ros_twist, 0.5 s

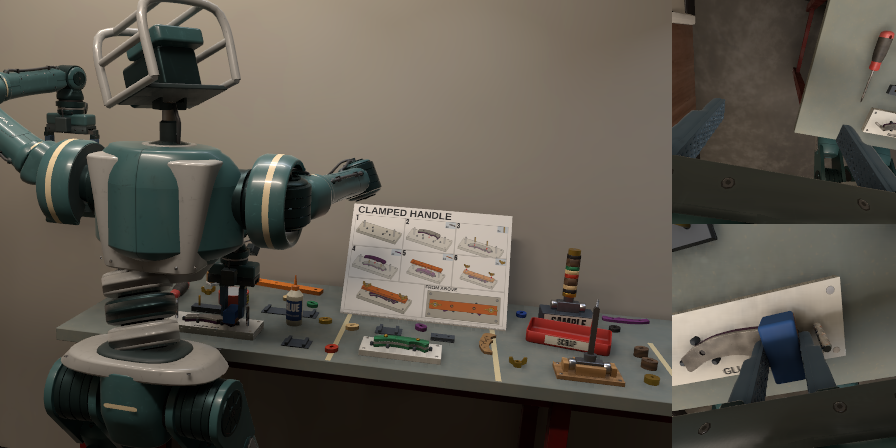R 255 -49 850, 1 2 -100, 4 -100 -2, 30. L 367 430 1155, 0 0 -100, 0 -100 0, 110. Base. Camera -1151 -572 1388, 96 20 -21, 21 -98 5

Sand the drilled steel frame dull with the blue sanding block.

right_twist: {linear: {x: -0.004, y: 0.210, z: 0.000}, angular: {x: 0.02, y: 0.00, z: -0.01}}
right_gripper: {position: 0.021}
left_twist: {linear: {x: 0.000, y: 0.000, z: 0.000}, angular: {x: 0.00, y: 0.00, z: 0.00}}
left_gripper: {position: 0.110}
cmd_vel: {linear: {x: 0.000, y: 0.000}, angular: {z: 0.000}}
